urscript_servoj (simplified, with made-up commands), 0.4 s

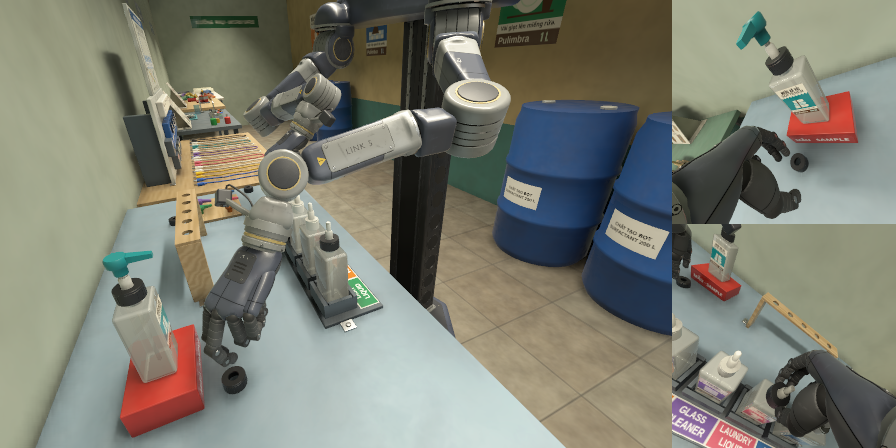R joints 7 56 -83 103 19 -109 95, 423 16 947, 0 0 -100, 96 -27 0, 22, tips 9 29 123, 26 67 125, 5 64 124, -10 43 56, -22 42 51. L joints 37 67 -87 53 42 -52 51, 676 313 873, -1 -1 -100, -93 -37 1, 48, tips 15 -16 124, 24 -78 126, 6 -79 125, -10 -40 66, -21 -39 60. Torso joints 630. Base. Camera 759 663 1222, -53 -71 -46, -79 62 -5
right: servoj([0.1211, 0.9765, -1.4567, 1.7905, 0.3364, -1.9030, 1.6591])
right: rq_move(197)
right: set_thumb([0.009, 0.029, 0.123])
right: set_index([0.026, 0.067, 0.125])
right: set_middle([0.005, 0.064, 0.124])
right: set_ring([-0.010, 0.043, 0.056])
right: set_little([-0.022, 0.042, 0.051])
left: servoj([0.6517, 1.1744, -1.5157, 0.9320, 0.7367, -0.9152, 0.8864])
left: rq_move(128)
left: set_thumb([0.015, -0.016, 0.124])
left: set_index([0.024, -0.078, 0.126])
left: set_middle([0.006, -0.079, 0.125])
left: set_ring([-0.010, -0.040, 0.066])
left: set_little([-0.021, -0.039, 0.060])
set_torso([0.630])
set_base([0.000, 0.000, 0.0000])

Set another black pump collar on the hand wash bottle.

right: servoj([0.1106, 0.9765, -1.4500, 1.7841, 0.3369, -1.9165, 1.6721])
right: rq_move(240)
right: set_thumb([0.030, 0.059, 0.111])
right: set_index([0.021, 0.048, 0.118])
right: set_middle([0.005, 0.053, 0.119])
right: set_little([-0.021, 0.041, 0.052])
left: servoj([0.3537, 1.1881, -1.4666, 0.5333, 0.6439, -1.0063, 1.2603])
left: rq_move(129)
left: set_thumb([0.015, -0.015, 0.124])
left: set_index([0.024, -0.077, 0.126])
left: set_middle([0.006, -0.078, 0.125])
set_base([0.000, 0.000, 0.0001])
